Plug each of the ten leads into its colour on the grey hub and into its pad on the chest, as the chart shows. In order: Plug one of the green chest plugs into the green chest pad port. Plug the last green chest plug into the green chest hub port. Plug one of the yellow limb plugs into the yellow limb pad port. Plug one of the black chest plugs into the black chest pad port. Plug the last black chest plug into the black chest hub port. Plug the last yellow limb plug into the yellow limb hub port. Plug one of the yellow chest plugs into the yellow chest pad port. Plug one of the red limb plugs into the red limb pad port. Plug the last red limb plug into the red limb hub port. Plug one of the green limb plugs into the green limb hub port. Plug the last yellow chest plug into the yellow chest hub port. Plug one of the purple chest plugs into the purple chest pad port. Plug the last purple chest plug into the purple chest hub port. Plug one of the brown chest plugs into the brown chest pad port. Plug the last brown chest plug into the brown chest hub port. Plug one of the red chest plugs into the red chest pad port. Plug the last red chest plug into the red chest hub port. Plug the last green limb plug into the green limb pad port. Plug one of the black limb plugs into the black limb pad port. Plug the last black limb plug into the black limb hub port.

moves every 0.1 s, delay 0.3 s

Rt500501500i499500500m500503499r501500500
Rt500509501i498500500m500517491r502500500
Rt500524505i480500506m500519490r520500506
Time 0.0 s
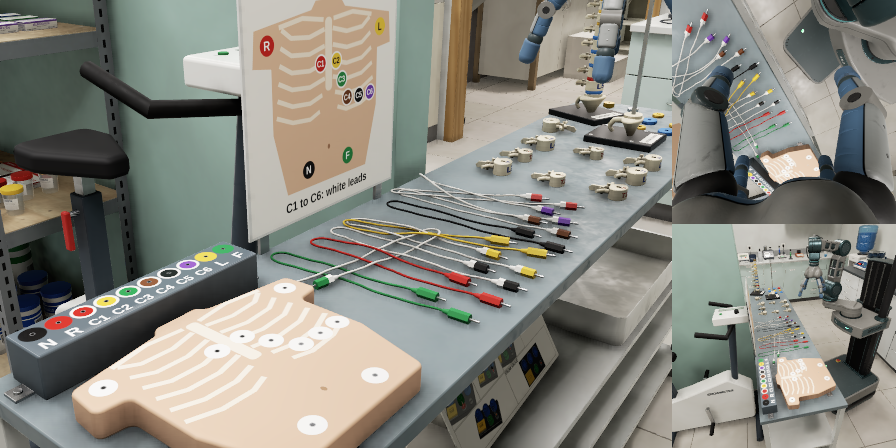C522 R582534472500600500463500407160t500407658i593500658m500593658r407500658e646478463

Rt500525505i480500506m500517490r520500506
Rt500524502i479500505m500513490r521500505
Rt500517499i479500503m500509493r521500503
Rt500514497i479500502r521500502
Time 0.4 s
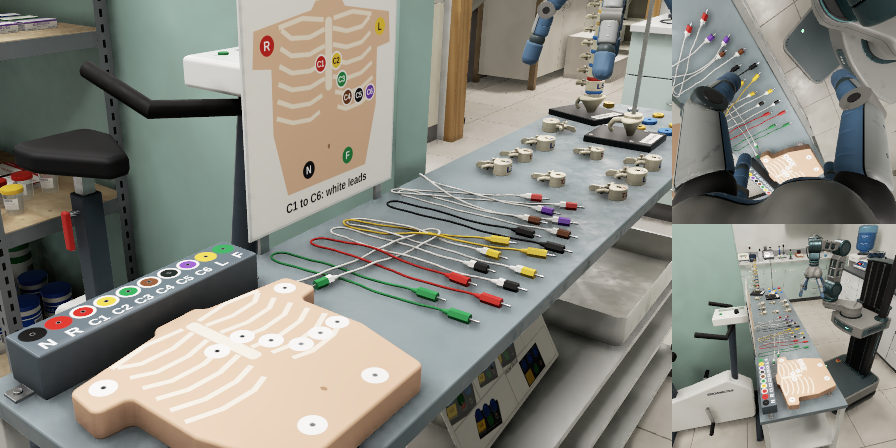C522 R582534472500600500463500407160t500422661i584500660m500608650r416500660e646478463

Rt500513496i479500501r521500501
Ri479500499r521500499
Rt500505498i479500498r521500498
Rt500502499i480500497r520500497
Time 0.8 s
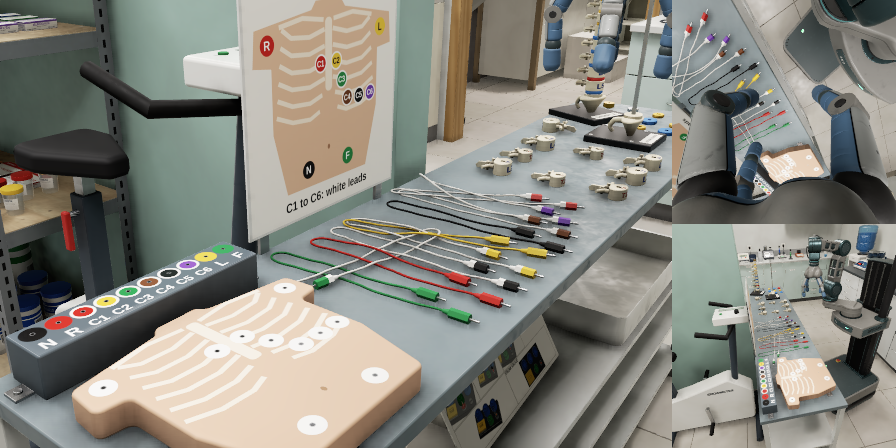C522 R582534472500600500463500407152t500447660i556500665m500619642r444500665e646478463

Ri480500496r520500496
Ri480500495r520500495
Ri485500495r515500495
B500500502
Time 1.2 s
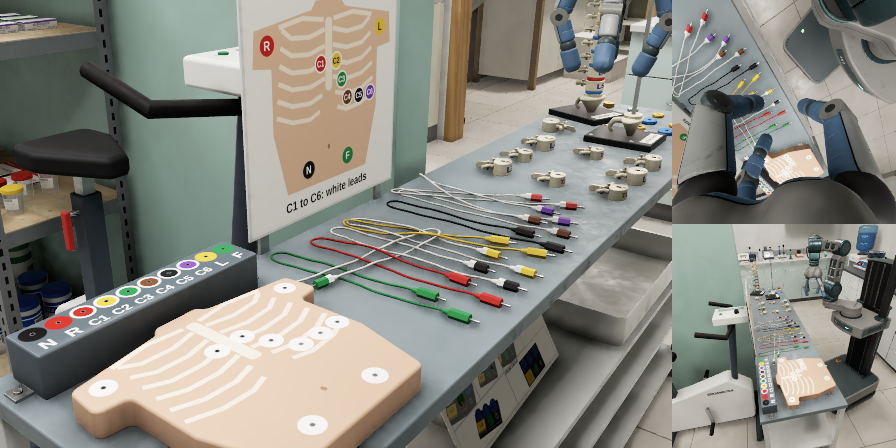C522 R582534472500600500463500407147t500453657i533500662m500619642r467500662e646478463

B499500507
B499500515
B499500524
B498500531
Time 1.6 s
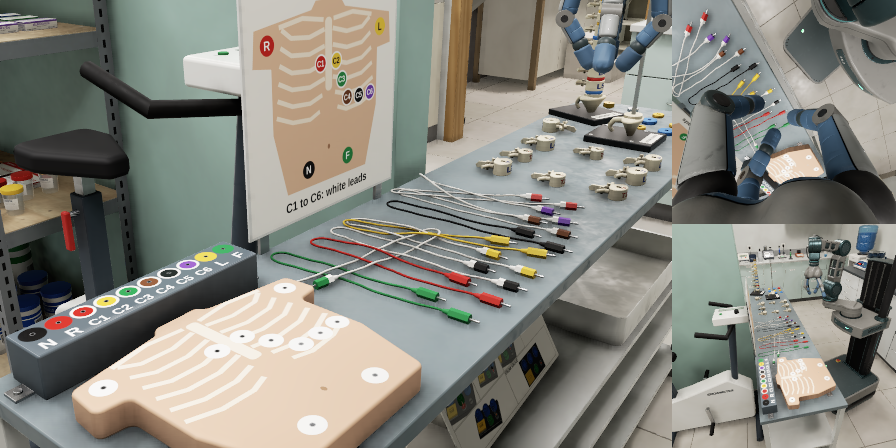C522 R582534471500600500464500407147t500453657i518500658m500619642r482500658e646478463

B497500537
R500500499 B497500543
B497500549
B496500555
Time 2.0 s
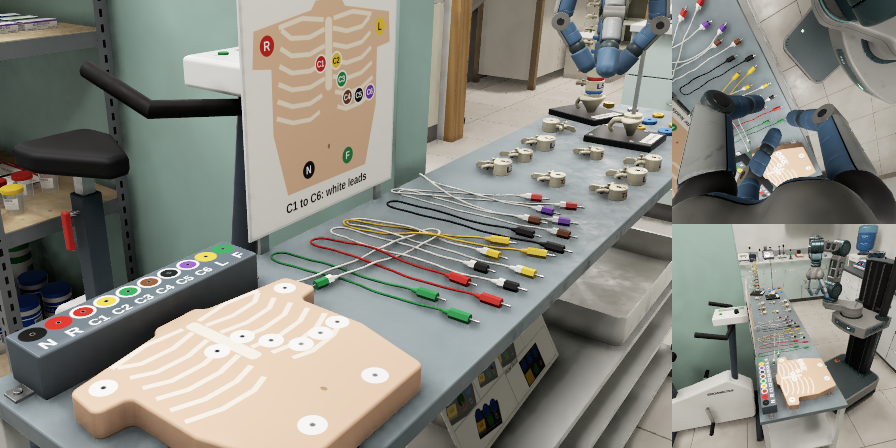C522 R579534464500600500472500404147t500453657i518500657m500619642r482500657e643478462

B495500560
B495500565
B495500569
B495500573
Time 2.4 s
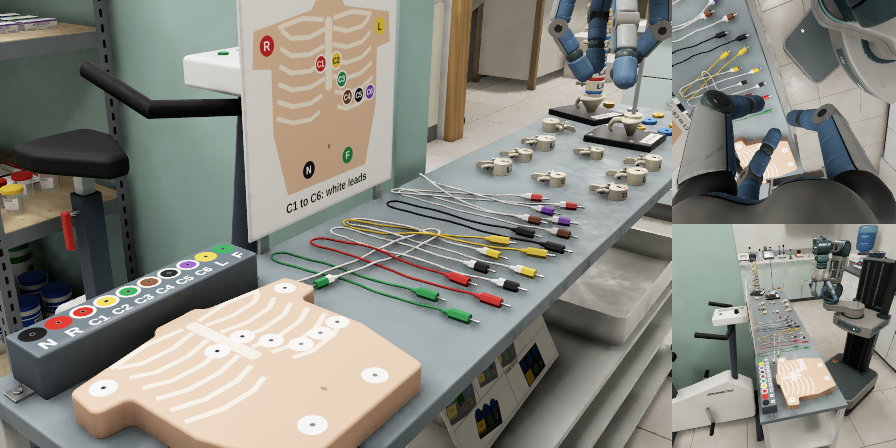C522 R574534450500600500488500401147t500453657i518500657m500619642r482500657e638478458

B495500576
B494500580
B494500582
B494499583
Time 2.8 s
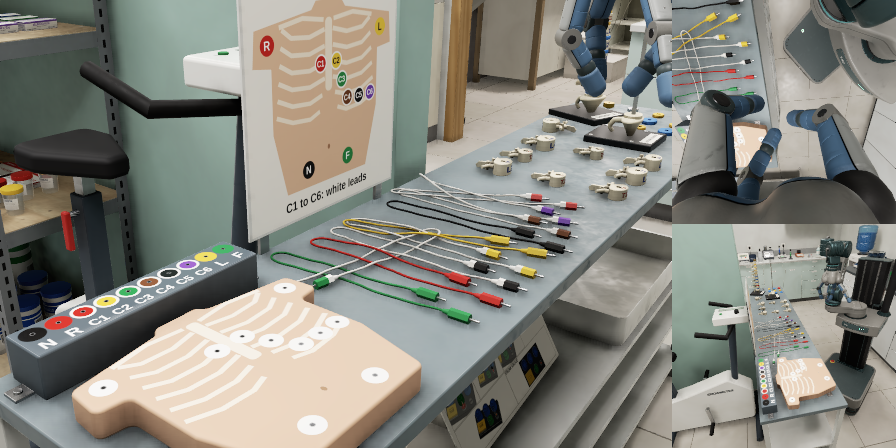C522 R572534431500600500510500401147t500453657i518500657m500619642r482500657e632478453

R500500499 B494499583
B494499583
B494499583
B494499581
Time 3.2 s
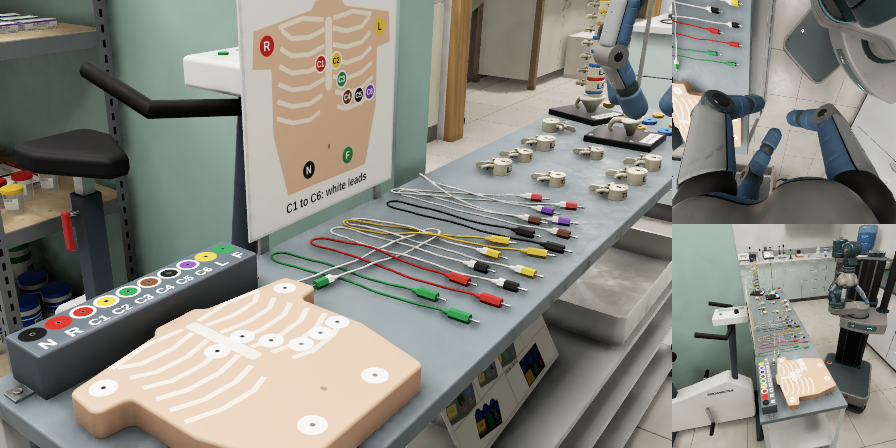C522 R574534408500600500535500406147t500453657i518500657m500619642r482500657e628478445

B494499579
B495499576
B495499573
B495499568
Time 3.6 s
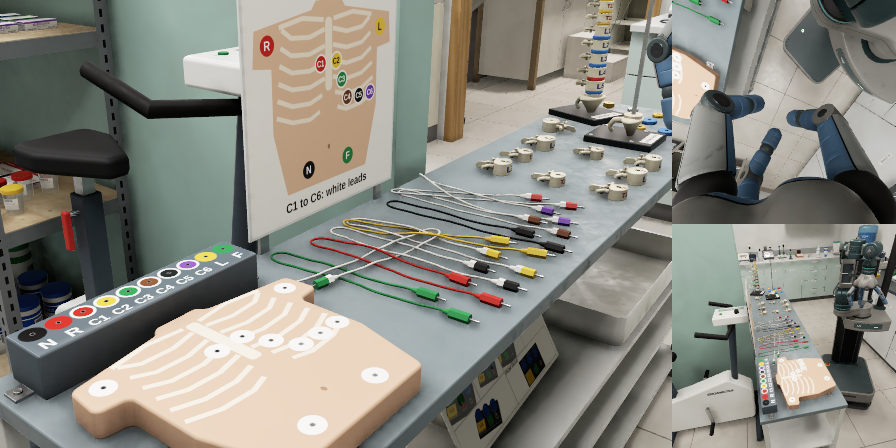C522 R583534388500600500557500418147t500453657i518500657m500619642r482500657e625478437

R500499501 B495500564
B496500559
B496500554
B497500548
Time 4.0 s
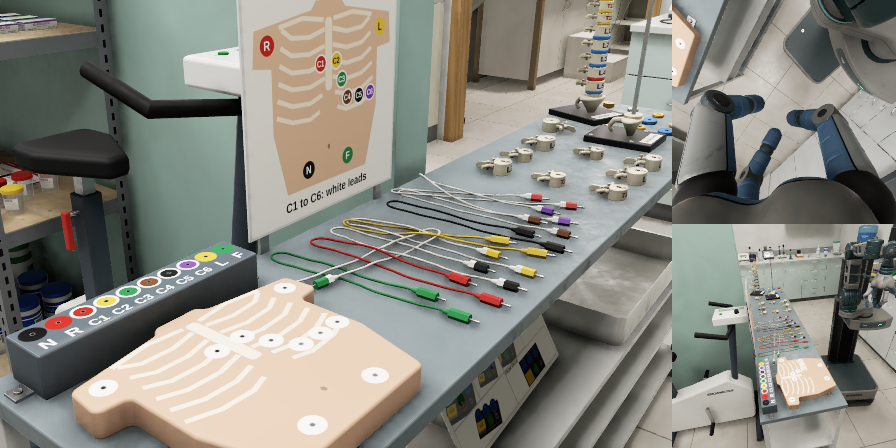C522 R593534372500600500573500432147t500453657i518500657m500619642r482500657e624478429

B497500541
B498500535
B498500528
B498500521
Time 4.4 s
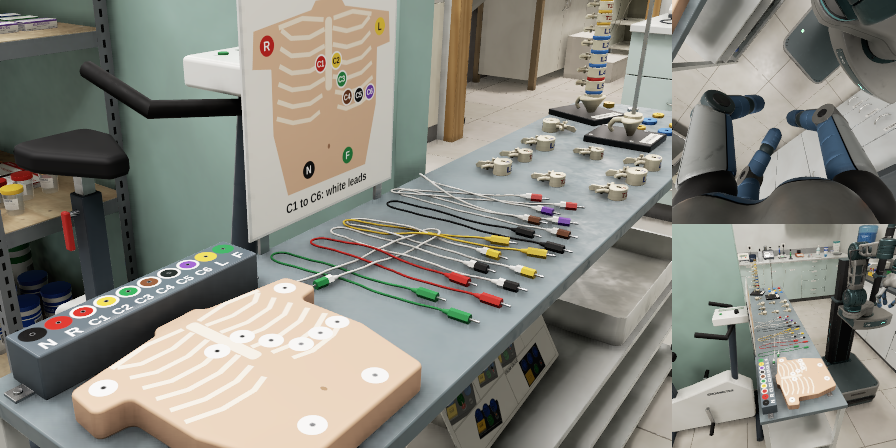C522 R603534363500600500583500444147t500453657i518500657m500619642r482500657e625478424

B499500514
R499500501 B500500507
B505500501
B516500499
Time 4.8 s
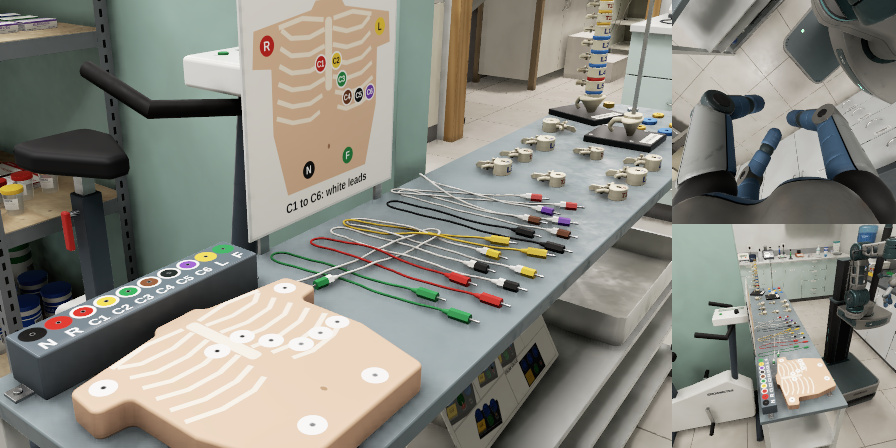C522 R608534359500600500586500450147t500453657i518500657m500619642r482500657e625478421

B530500499
B543500500
B552500500
B557500500
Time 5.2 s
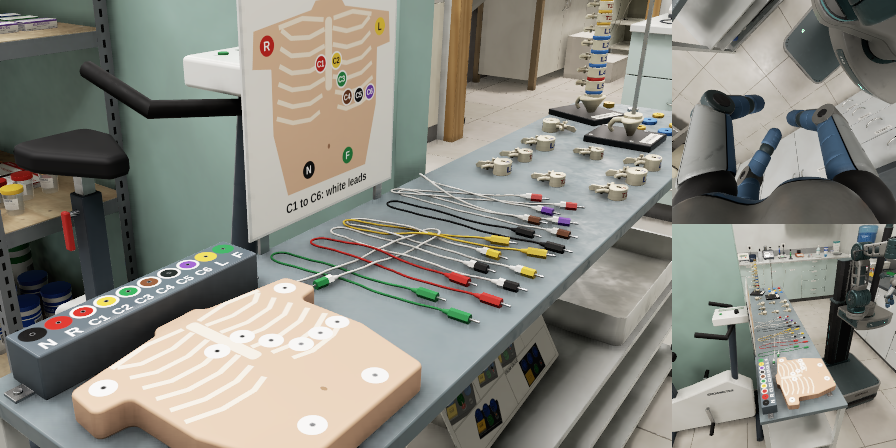C522 R604534354500600500586500450147t500453657i518500657m500619642r482500657e622478416

B558500500
B556500499
B549500499
B539500499
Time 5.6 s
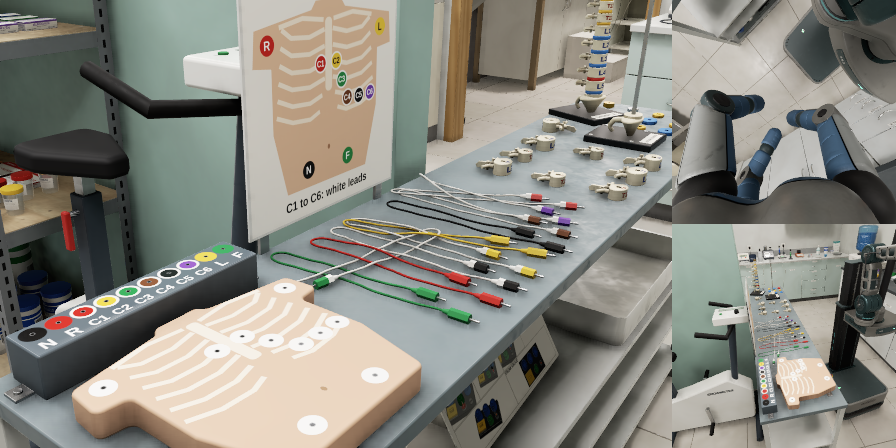C522 R592534332500600500586500450147t500453657i518500657m500619642r482500657e609478395

B526500500
B512500500
B503500498
B501500492
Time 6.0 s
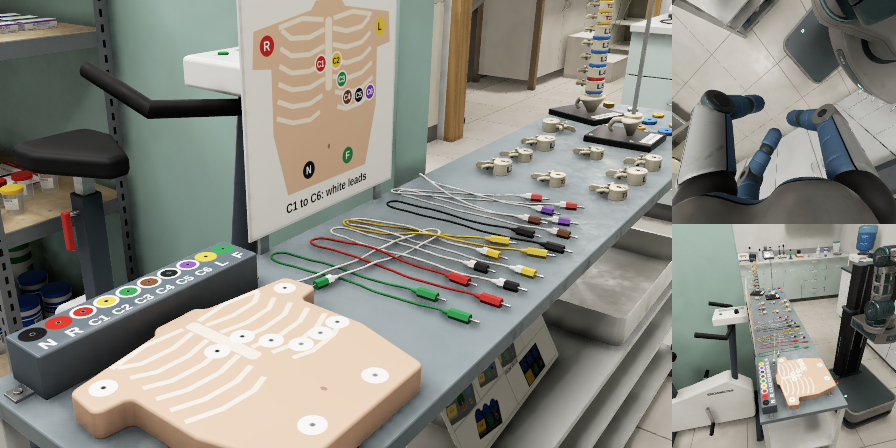C522 R582534317500600500586500449147t500453657i518500657m500619642r482500657e600478379

B502500485
B503500478
B504500473
B505500467
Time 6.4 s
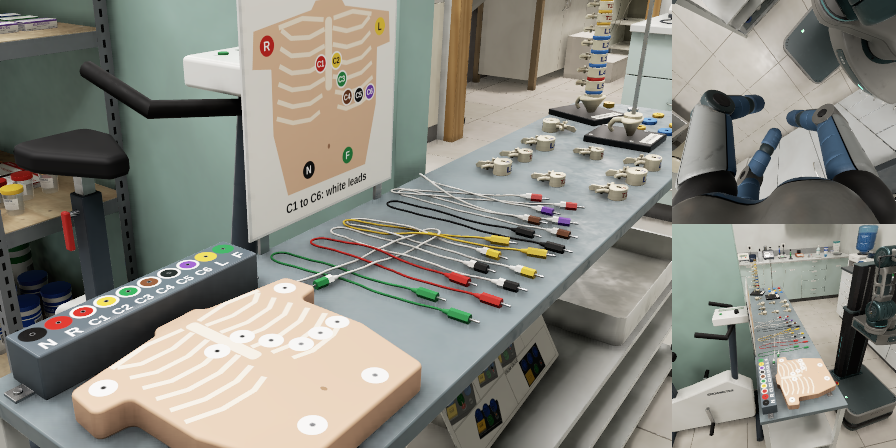C522 R581534317500600500586500448147t500453657i518500657m500619642r482500657e600478379

B506499461
B506499456
R499500501 B507499452
B508499447
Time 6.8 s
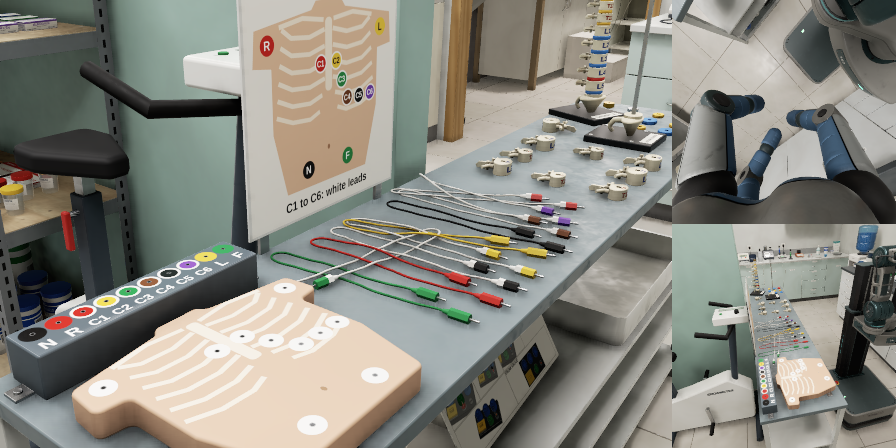C522 R573534322500600500580500440147t500453657i518500657m500619642r482500657e599478382

B509499442
B510499437
B511499433
B511499430
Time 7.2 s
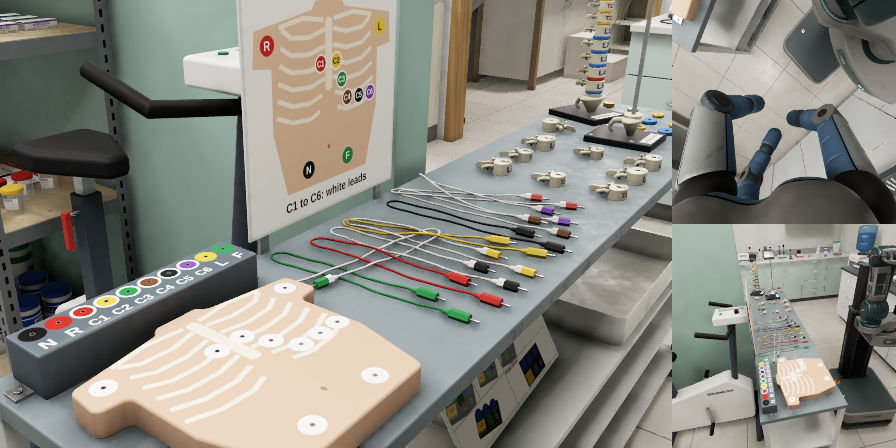C522 R562534332500600500569500427147t500453657i518500657m500619642r482500657e597478386

B511499427
B511499424
B512499422
B513499420
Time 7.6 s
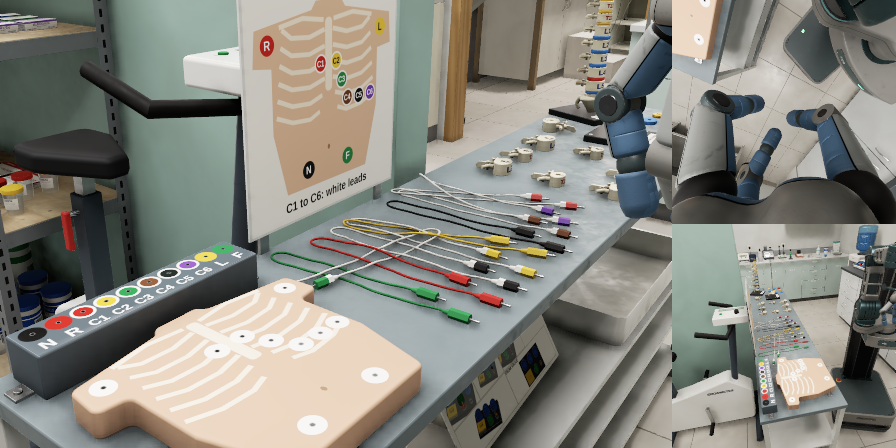C522 R551534347500600500551500414147t500453657i518500657m500619642r482500657e596478392

B513499418
B512499417
B512498417
B513498417
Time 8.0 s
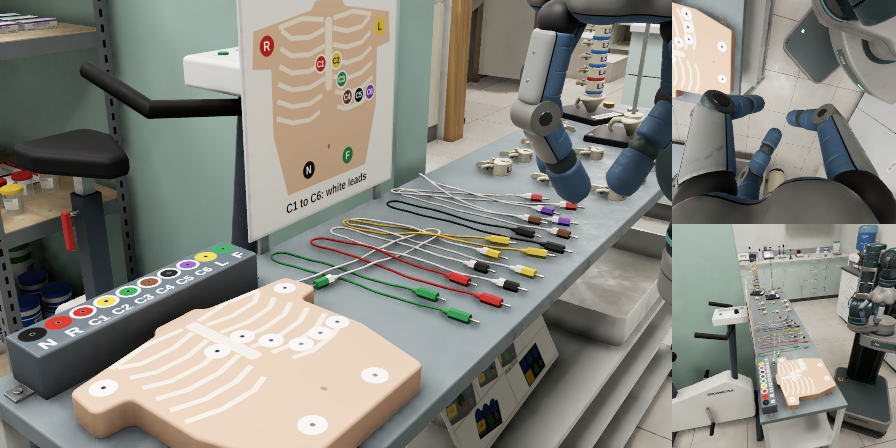C522 R541534366500600500529500404147t500453657i518500657m500619642r482500657e597478399

B513498418
B512498420
B512498421
B512498422
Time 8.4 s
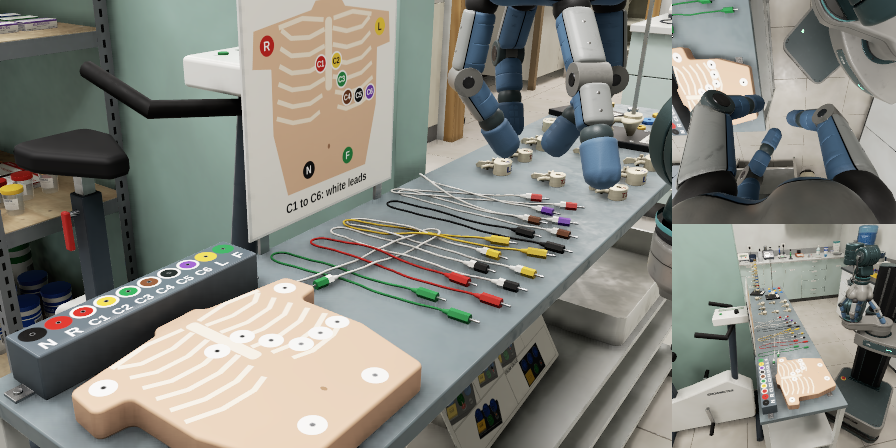C522 R537534386500600500506500400147t500453657i518500657m500619642r482500657e599478405

B512498424
B511498427
B510499431
B510499434
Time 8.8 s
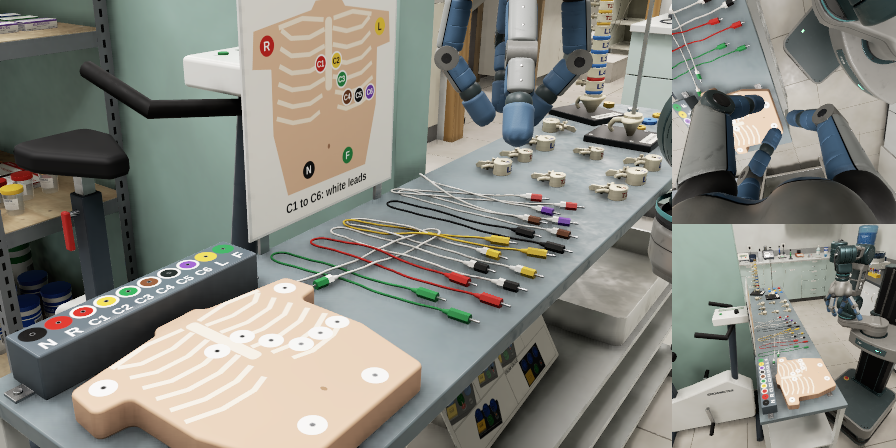C522 R539534410500600500479500402147t500453657i518500657m500619642r482500657e603478412

B509499437
B509499441
B508499446
B507499451
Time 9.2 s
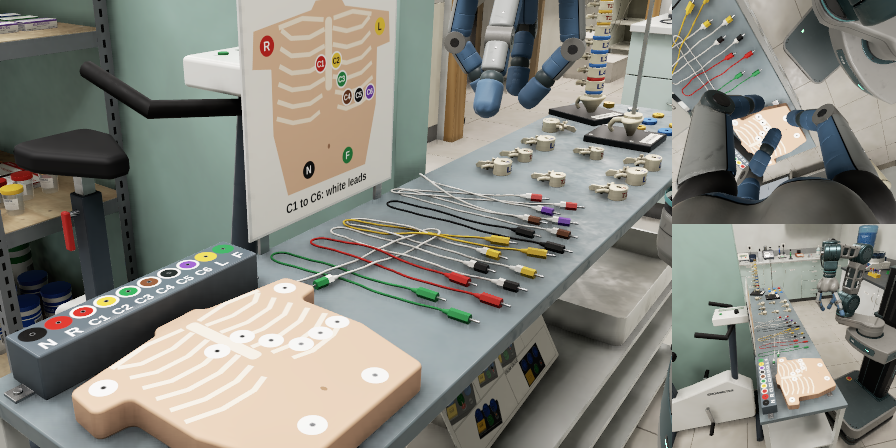C522 R544534428500600500459500409147t500453657i518500657m500619642r482500657e607478416

B506499456
B505499461
B505499467
R500500499 B504499473
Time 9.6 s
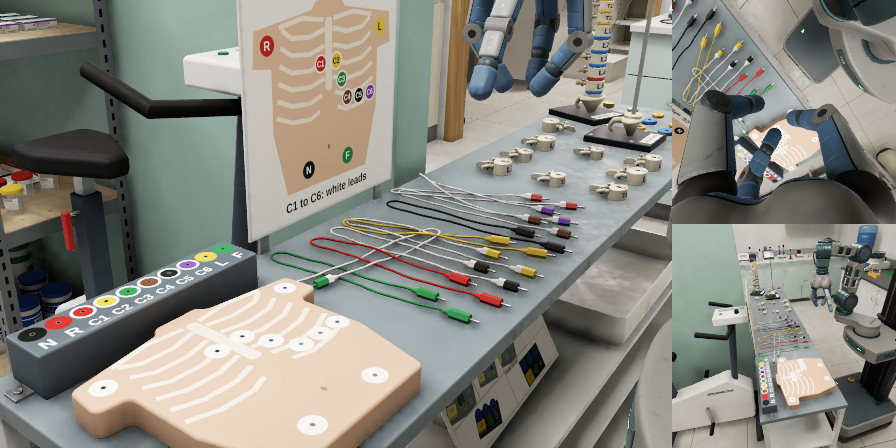C522 R550534439500600500446500416147t500453657i518500657m500619642r482500657e611478419

B503499479
B502499485
B501499491
R499500500
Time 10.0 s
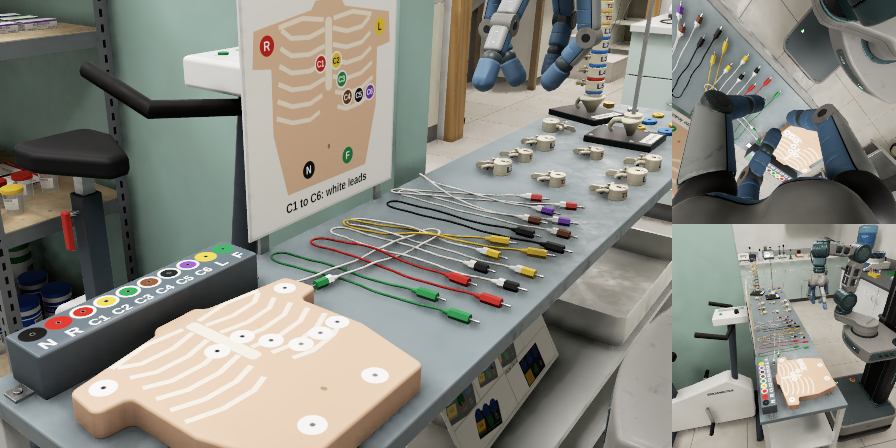C522 R554534446500600500439500421147t500453657i518500657m500619642r482500657e613478420

hold
hold
hold
R496504503500507500500 B500500500
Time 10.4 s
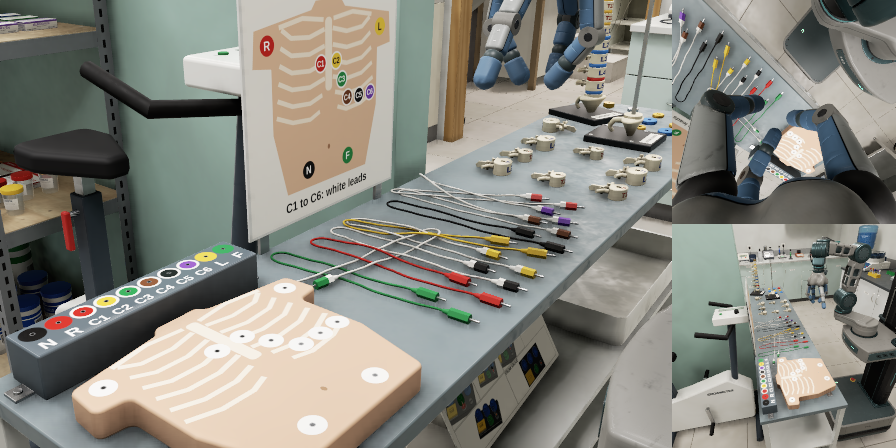C522 R555534446500600500438500422147t500453657i518500657m500619642r482500657e614478420

R491509505500515500500
R486514506500521500500
R485516507500525500500
R485516507500528501500
R486515507501528501500e480505482
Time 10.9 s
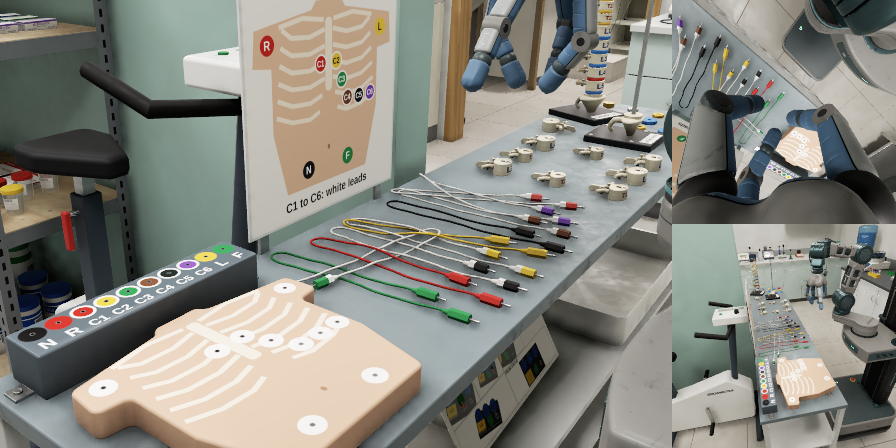C522 R552537448500600499427499431147t500453657i518500657m500619642r482500657e608481411

R487515508501528500500
R485516508501528500500
R484517509501529501500
R484517509501528501500
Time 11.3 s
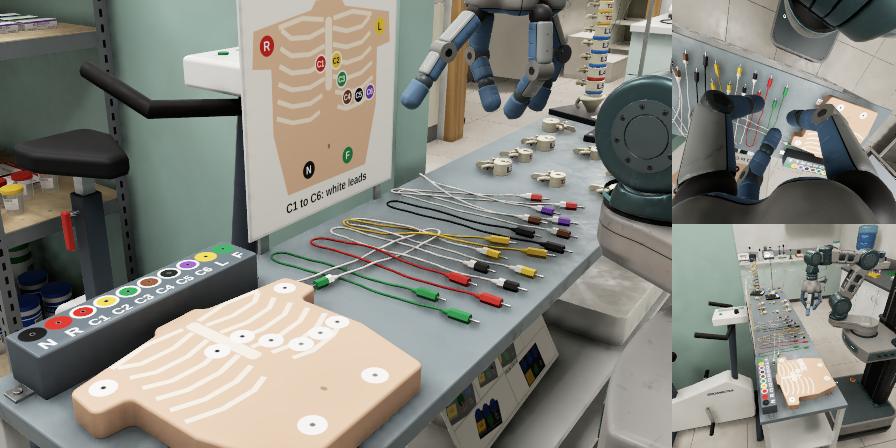C522 R546545451499600499407498464147t500453657i518500657m500619642r482500657e598483403

R484517508501528501500
R484518508501528501500
R485517509500527501500
R485517509500527501500
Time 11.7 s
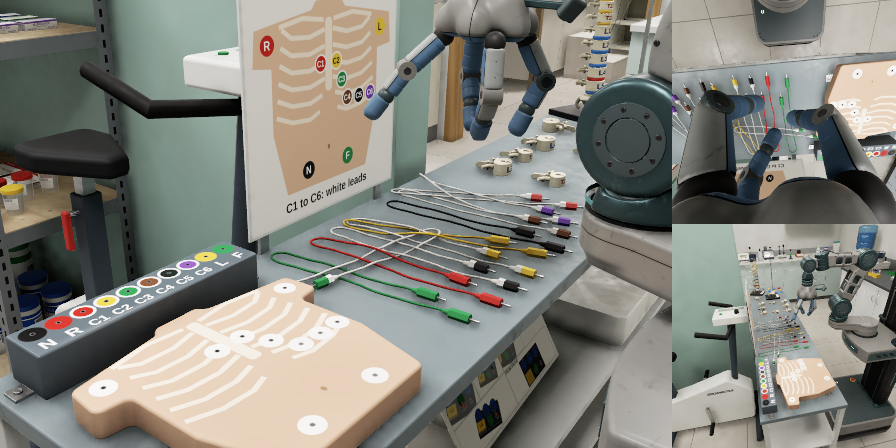C522 R539552455498600500400498505147t500453657i518500657m500619642r482500657e591481405

R484518509501527501500
R484518508501528501500
R484517508501528501500
R484517509501527501500
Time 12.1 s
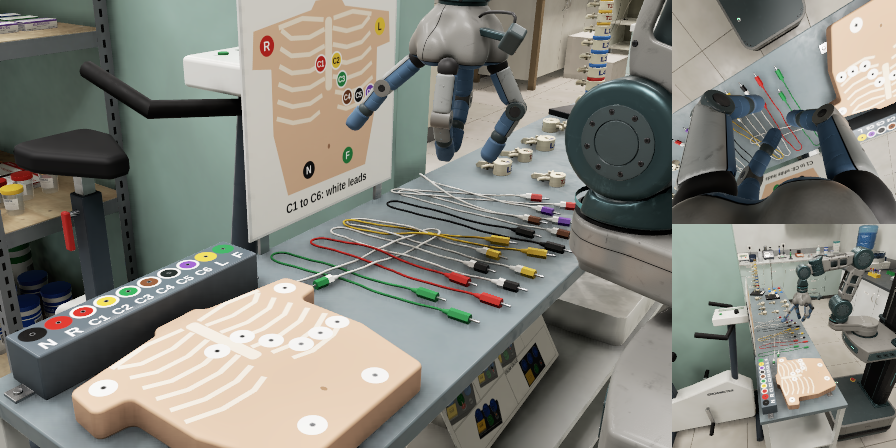C522 R532559459497600501411497545147t500453657i518500657m500619642r482500657e582479408

R484517509501527501500
R485517509501528500500
R485517508501528500500
R484517508501527501500
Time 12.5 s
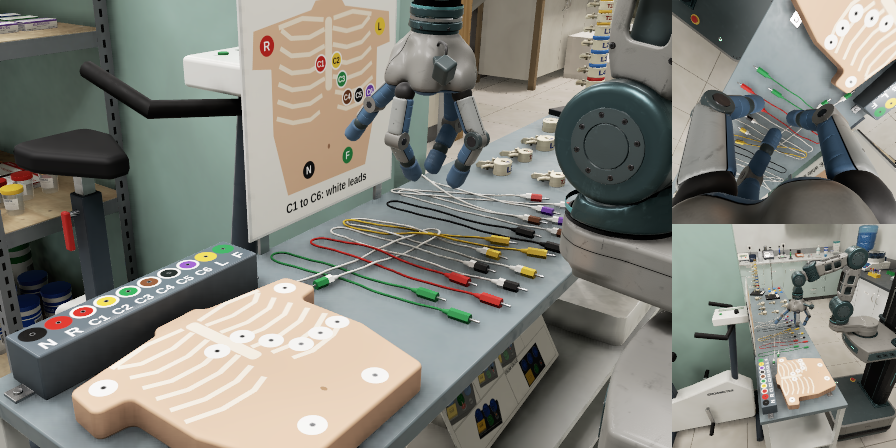C522 R525567462497600503436496577147t500453657i518500657m500619642r482500657e573477412

R484518509501527501500
R484518509501528501500
R484517508501528500500
R485517508501527500500
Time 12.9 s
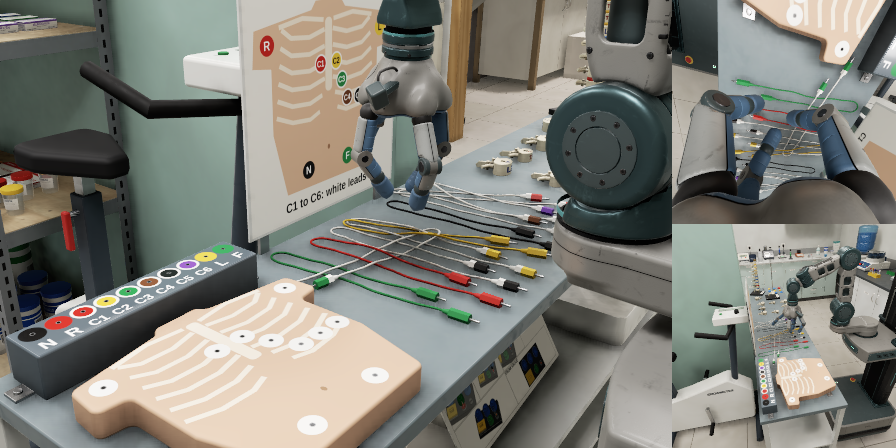C522 R519575466499600505472495596147t500453657i518500657m500619642r482500657e563477417

R485517509501527500500
R484517509501527500500
R484517509501528501500
R484518508501528500500
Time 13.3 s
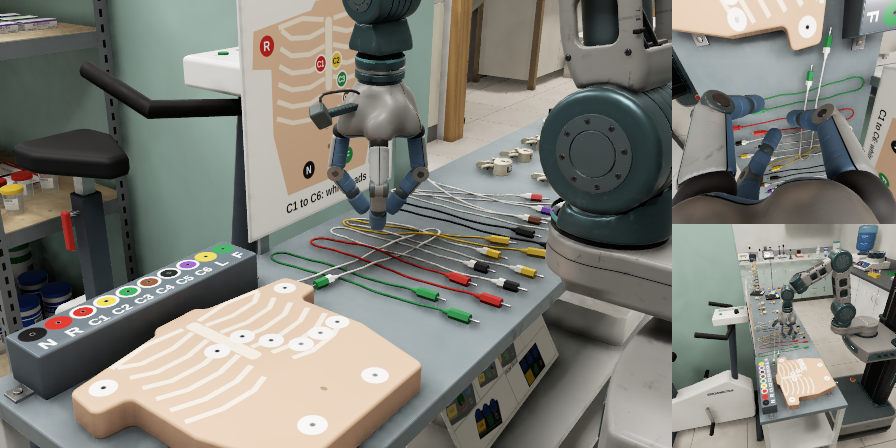C522 R512582469501600506513494599147t500453657i518500657m500619642r482500657e552480422

R484518509501527500500
R484517509501526500500
R487514507501522500500
R491510505501517500500
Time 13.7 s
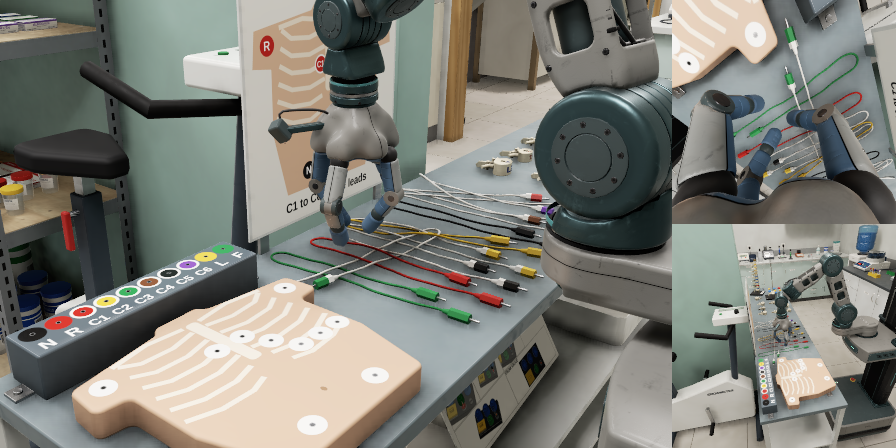C522 R505590473504600505551493586147t500453657i518500657m500619642r482500657e542484428

R495505502501509500500
R499502501
hold
hold
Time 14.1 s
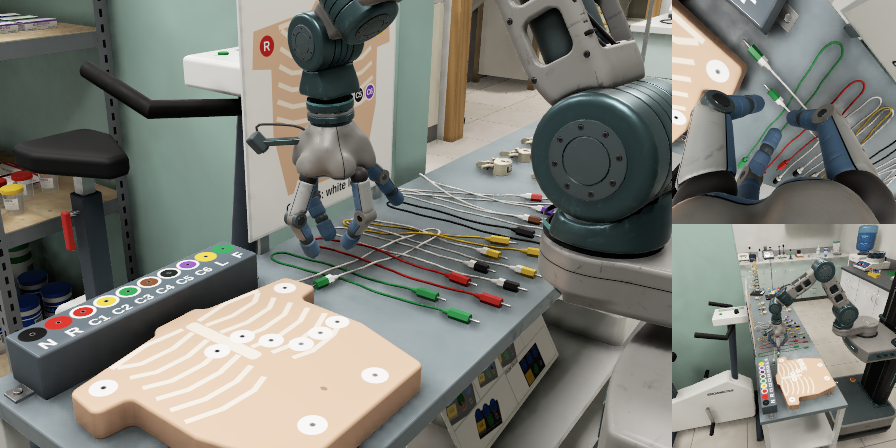C522 R500595476506600505574492567147t500453657i518500657m500619642r482500657e537488431

R500509500500501501500
R499519500
R499523500500502500500
R500520500
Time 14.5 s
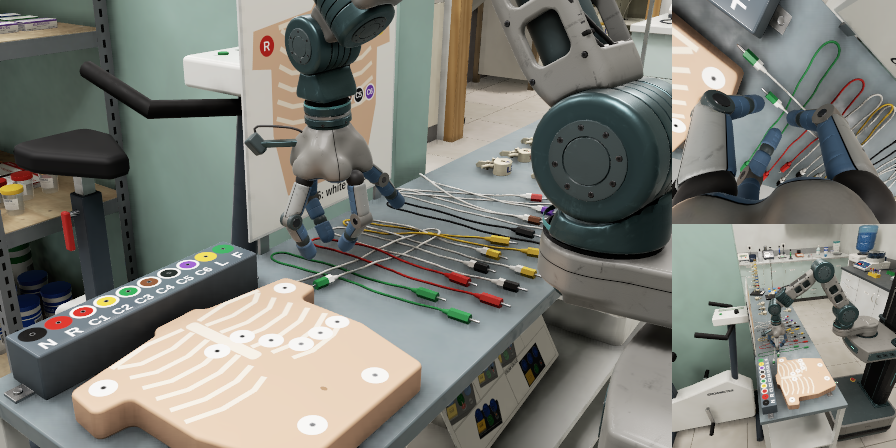C522 R500596476506600505575492566147t500453657i518500657m500619642r482500657e536488431

R500514500
R500509500
R500507500
R500507500
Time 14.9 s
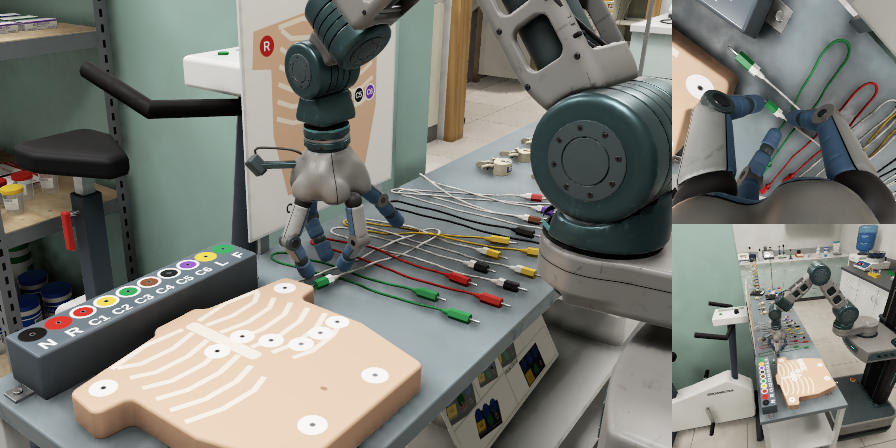C522 R500605476506600505576492564147t500453657i518500657m500619642r482500657e533492434

hold
hold
R501500500
hold
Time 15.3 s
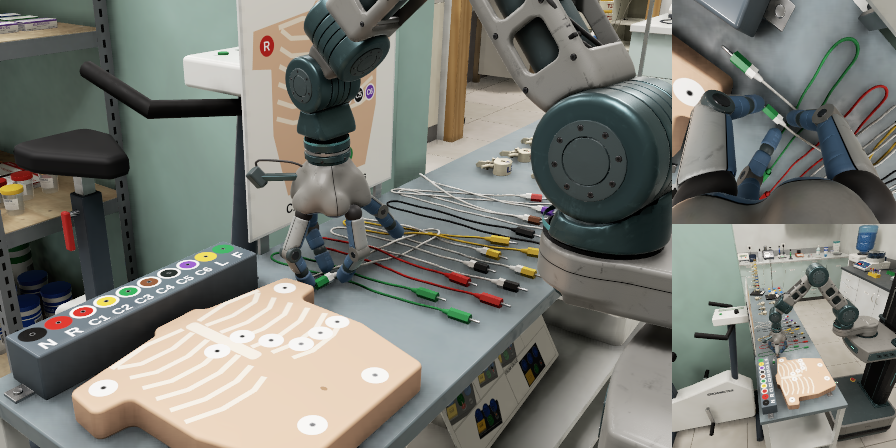C522 R500608476506600505576492565147t500453657i518500657m500619642r482500657e532493435

Rt500500501
hold
Ri495500500r505500500
Rt500501499i489500494r511500494
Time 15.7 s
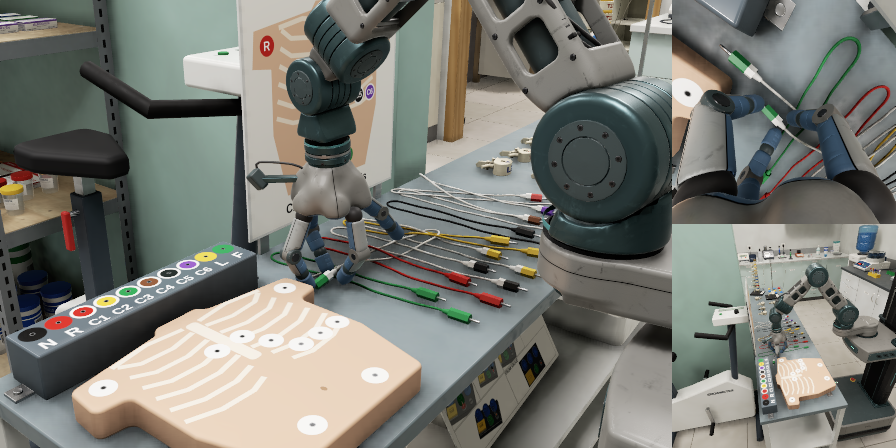C522 R500608476506600505576492565147t500452658i518500657m500619642r482500657e532493435

Ri489500495r511500495
Rt500501498i489500494r511500494
Rt500500499i489500494r511500494
hold
Rt500499501
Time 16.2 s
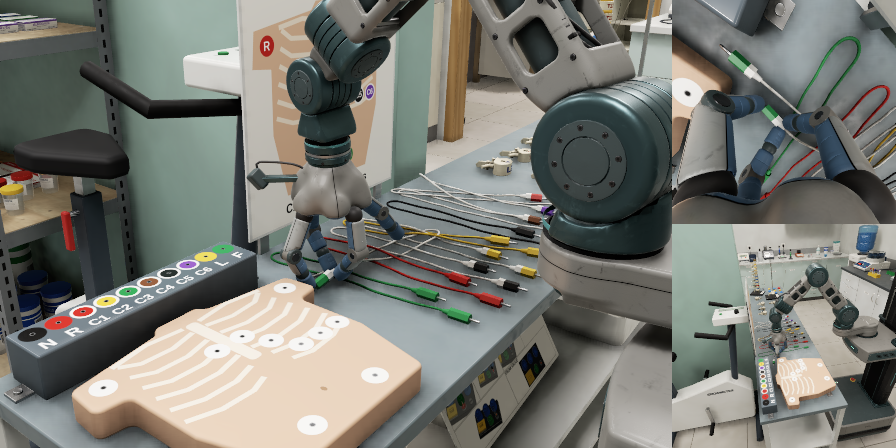C522 R500608476506600505576492564147t500453657i511500654m500619642r489500654e532493435

hold
hold
Rt500500501
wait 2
R500488500
R500477500t500500499
R500470500
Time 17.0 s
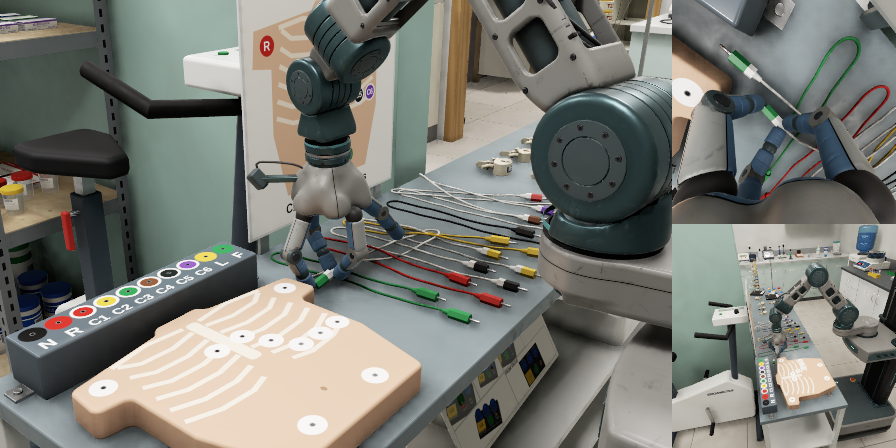C522 R500608476506600505576492565147t500453658i510500654m500619642r490500654e532493435

R500472500
R500482500
hold
hold
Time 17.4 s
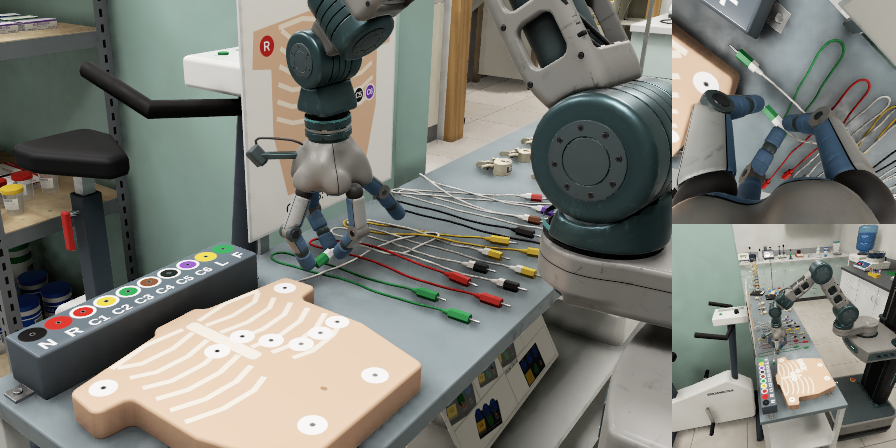C522 R500597476505600505576492564147t500453657i510500654m500619642r490500654e536488431

hold
Rt500510500
Rt500509503
Rt500509503
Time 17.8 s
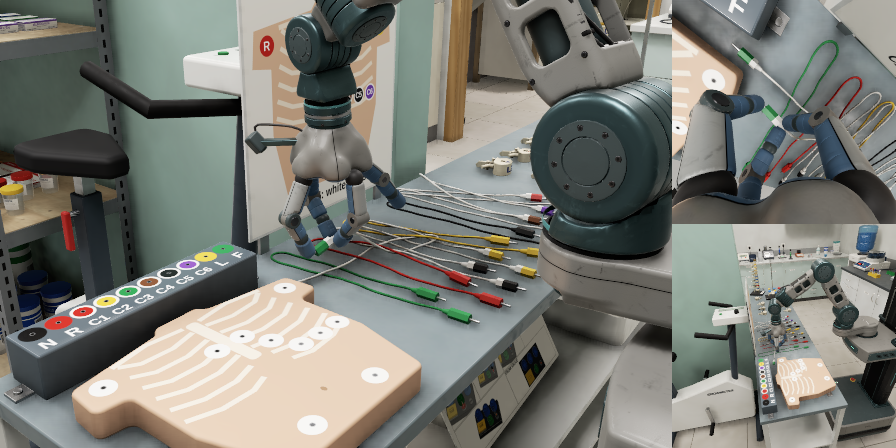C522 R500595476506600505576492565147t500453657i510500654m500619642r490500654e537488430

Rt500508503
Rt500508503
Rt500509502
Rt500512500
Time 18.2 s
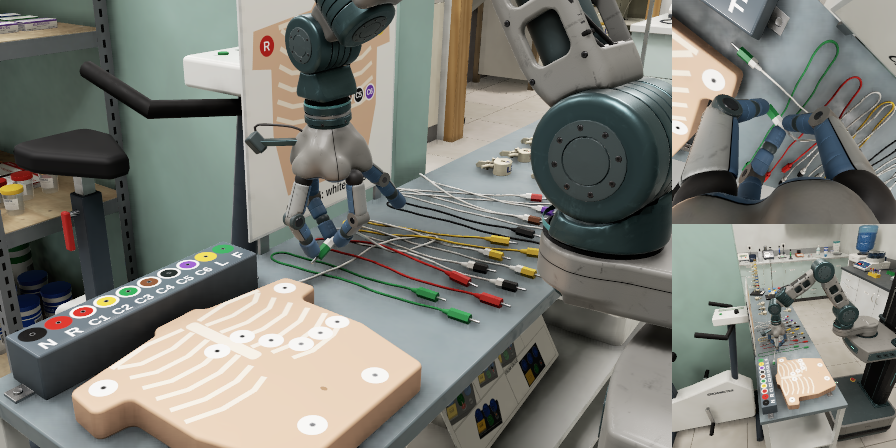C522 R500595476506600505576492564138t500462660i510500654m500619642r490500654e537488430

hold
hold
hold
R498494493502494498500
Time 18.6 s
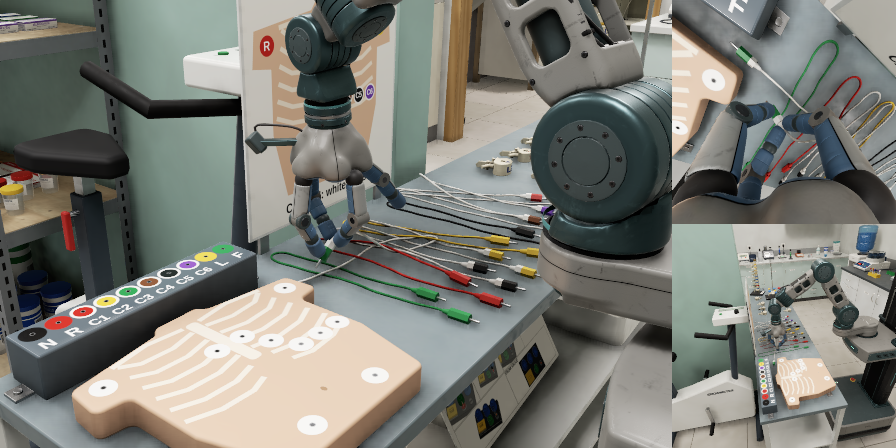C522 R500595476506600505576492564127t500473662i510500654m500619642r490500654e537488430

R495487486504486496500
R492482478507480494500
R491480474508477494500
R491481471509475494500
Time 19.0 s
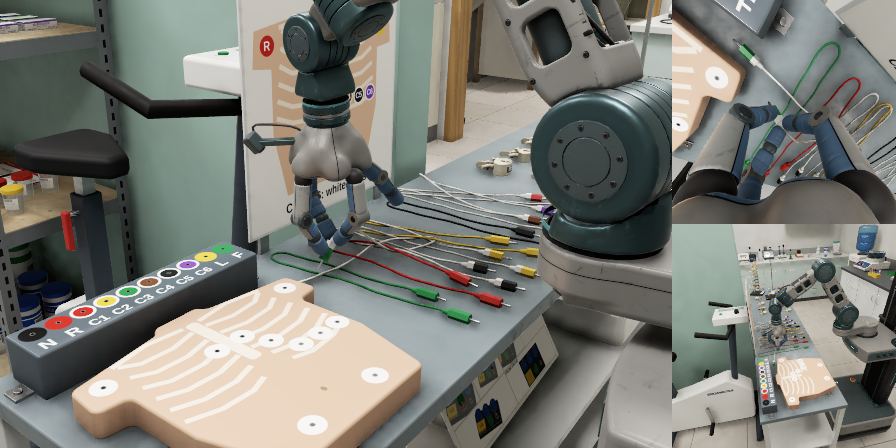C522 R500593473508599508569489571125t500475662i510500654m500619642r490500654e537486427

R491482470510474494500
R490485469511474495500
R490487469511475496500
R491489468512475497500
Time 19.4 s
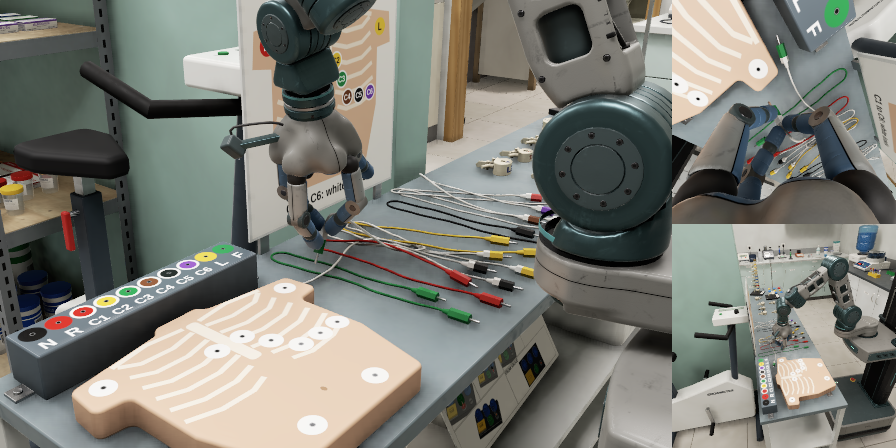C522 R496586463510597522543476587125t500475662i510500654m500619642r490500654e538483416

R491490467512475498500
R490493466512475500500
R490495466511475501500
R491496466511475502500
